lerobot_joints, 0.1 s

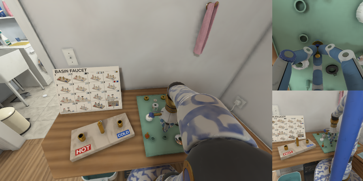R joints 36 -14 19 130 5 63 11, 316 -65 64, 0 -1 -100, 86 -52 0, 4, tips 0 -10 147, 9 5 147, -9 5 147. Torso joints 374. Base. Camera 25 139 571, 77 -11 -62, -14 -99 0
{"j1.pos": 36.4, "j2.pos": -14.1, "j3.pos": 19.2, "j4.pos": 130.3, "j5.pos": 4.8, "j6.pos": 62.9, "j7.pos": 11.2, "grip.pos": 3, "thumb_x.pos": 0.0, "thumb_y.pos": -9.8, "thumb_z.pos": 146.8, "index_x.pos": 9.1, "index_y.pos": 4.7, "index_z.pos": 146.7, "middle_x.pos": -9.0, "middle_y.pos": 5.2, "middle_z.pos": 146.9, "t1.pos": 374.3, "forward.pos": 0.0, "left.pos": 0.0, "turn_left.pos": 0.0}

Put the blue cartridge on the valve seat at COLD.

{"j1.pos": 35.2, "j2.pos": -15.5, "j3.pos": 25.5, "j4.pos": 127.0, "j5.pos": 6.9, "j6.pos": 67.1, "j7.pos": 17.9, "grip.pos": 0, "thumb_x.pos": 0.0, "thumb_y.pos": -5.0, "thumb_z.pos": 144.6, "index_x.pos": 3.7, "index_y.pos": 1.9, "index_z.pos": 144.0, "middle_x.pos": -2.3, "middle_y.pos": 1.2, "middle_z.pos": 143.8, "t1.pos": 374.2, "forward.pos": -0.2, "left.pos": 0.1, "turn_left.pos": 0.0}
